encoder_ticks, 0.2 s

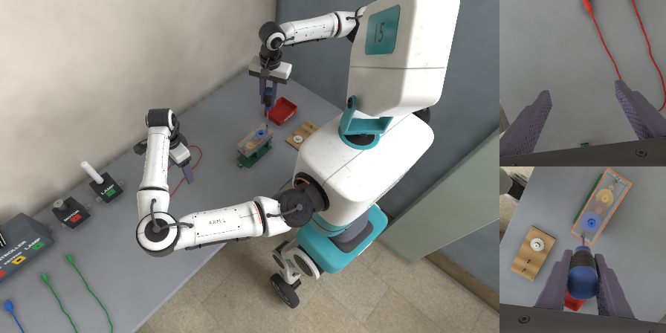R joints 116 14 -94 87 -65 94 -47, 432 -21 260, 0 -1 -100, 87 49 0, 29. L joints 115 69 -104 105 -80 96 -51, 426 367 186, 0 0 -100, 100 6 0, 87. Torso joints 384. Base. Camera -112 483 1006, 42 -32 -85, -62 -78 -2
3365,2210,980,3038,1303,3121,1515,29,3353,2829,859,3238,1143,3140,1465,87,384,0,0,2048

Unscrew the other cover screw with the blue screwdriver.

3392,2212,942,3037,1334,3091,1814,0,3351,2829,858,3239,1141,3138,1465,87,386,0,0,2048
